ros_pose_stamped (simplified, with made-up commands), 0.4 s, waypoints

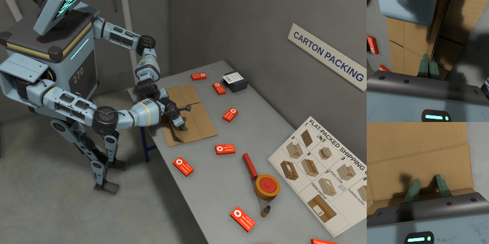R 616 -25 27, 38 23 -90, 52 -85 0, 40. L 502 51 72, 42 26 -87, -76 -43 -49, 3. Base. Camera 760 -879 1066, -11 64 -76, 98 20 2
right_pose: {position: {x: 0.6160, y: -0.0254, z: 0.0269}, orientation: {x: -0.938, y: -0.262, z: -0.219, w: 0.064}}
right_gripper: {position: 0.0398}
left_pose: {position: {x: 0.5017, y: 0.0506, z: 0.0722}, orientation: {x: -0.836, y: 0.487, z: -0.120, w: 0.224}}
left_gripper: {position: 0.0029}
base: {forward: 0.0000, left: 0.0000, turn_left: 0.000}

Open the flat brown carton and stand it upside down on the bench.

right_pose: {position: {x: 0.6142, y: -0.0287, z: 0.0314}, orientation: {x: -0.939, y: -0.265, z: -0.211, w: 0.056}}
right_gripper: {position: 0.0399}
left_pose: {position: {x: 0.5033, y: 0.0509, z: 0.0776}, orientation: {x: -0.844, y: 0.480, z: -0.118, w: 0.209}}
left_gripper: {position: 0.0002}
base: {forward: -0.0001, left: 0.0001, turn_left: 0.000}
